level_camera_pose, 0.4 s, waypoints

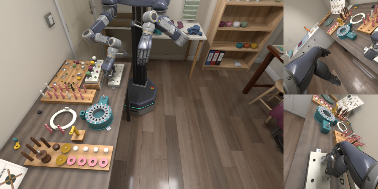R -220 712 862, 0 100 0, -49 0 -87, 16, tips 17 25 106, 17 68 108, 6 45 64, -10 42 57, -22 41 52. L 7 532 830, 0 100 0, 27 0 96, 96, tips 15 12 123, 21 -106 124, 4 -106 125, -13 -107 122, -28 -104 102. Base. Camera 1629, 1 72 69, 100 -1 0
R445678466500600500451500413016t500500500i500500500m500500500r500500500l500500500 L502633458500600500527500596096t500500500i500500500m500500500r500500500l500500500 B500500500

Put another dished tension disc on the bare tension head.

R445678466500600500451500413002t500502500i501495497l501499501
